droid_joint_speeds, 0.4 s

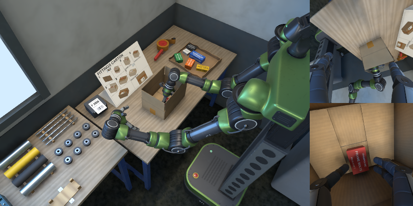R joints -21 20 80 26 -86 120, 556 -11 68, -3 -19 -98, -12 -97 19, 57, tips 0 -38 145, 12 36 147, -12 36 147. L joints 33 32 79 67 -102 148, 586 355 251, -13 -62 -78, 84 -49 25, 126, tips 0 75 146, 12 -74 147, -12 -74 146. Torso joints 657. Base. Camera 77 825 1368, 34 -47 -82, -80 -60 1

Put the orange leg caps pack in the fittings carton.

[0.08, 0.14, 0.55, 0.02, -0.57, 0.32, 0.55, 0.000, 0.000, 0.000, 0.000, 0.000, 0.000, 0.000, 0.000, 0.000, 0.00, 0.00, 0.00, 0.00, 0.00, 0.00, 0.00, 0.000, 0.000, 0.000, 0.000, 0.000, 0.000, 0.000, 0.000, 0.000, 0.000, 0.000, 0.000, 0.000]
